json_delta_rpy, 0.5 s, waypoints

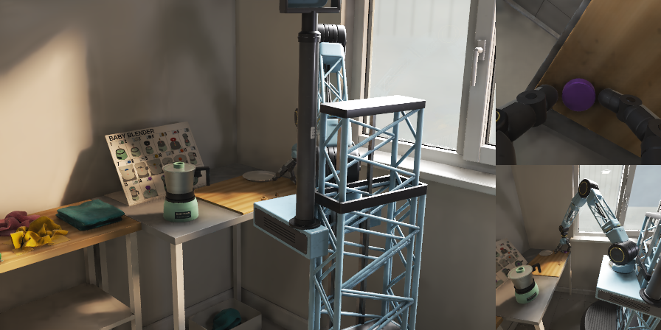R 640 -311 38, -1 0 -100, 69 72 -1, 45, tips 0 -35 176, 30 125 157, 0 33 178, -30 119 162. Base. Camera -1301 1128 776, 83 -49 -27, -51 -86 0

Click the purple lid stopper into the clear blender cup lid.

{"arm": {"position": {"x": 0.1, "y": 0.1, "z": 0.2}, "grip": 0.12, "thumb": {"thumb_x": 0.0, "thumb_y": 10.3, "thumb_z": -1.9}, "index": {"index_x": 0.0, "index_y": -6.0, "index_z": 5.0}, "middle": {"middle_x": 0.0, "middle_y": -14.4, "middle_z": -2.8}, "ring": {"ring_x": 0.0, "ring_y": 2.0, "ring_z": -1.0}}}
